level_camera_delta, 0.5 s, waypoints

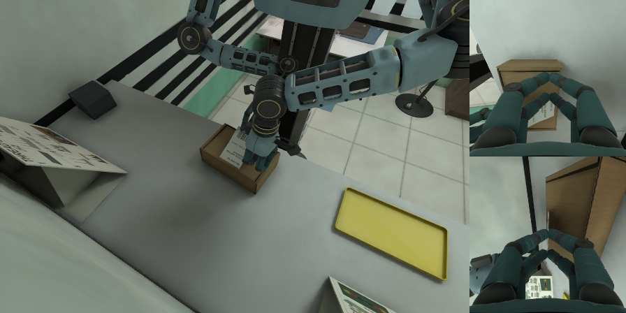R 40 524 462, -53 45 -72, 26 89 36, 0, tips 18 -5 131, 19 7 131, -19 5 130, -19 -7 130. L 64 520 340, -1 100 -3, -59 -3 -81, 0, tips 19 9 130, 19 -4 131, -19 -3 130, -19 10 131. Base. Camera 653, -1 82 57, 100 1 0

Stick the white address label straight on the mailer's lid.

R502524501513500490501t500509496i500487494m500491496r500509496 L500500500t500499500i500504498m500504499r500497499 B500500500
